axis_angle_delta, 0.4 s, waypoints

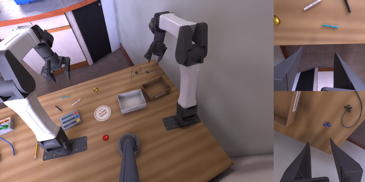R 424 -242 95, 0 0 -100, 61 79 0, 48. L 396 296 111, 0 -1 -100, 4 100 -1, 75. Camera -92 -16 632, 52 -12 -84, -23 -97 0

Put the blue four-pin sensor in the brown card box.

right position: 1.3 2.5 -4.4; rotation: 0.00 -0.03 -1.00 22.3
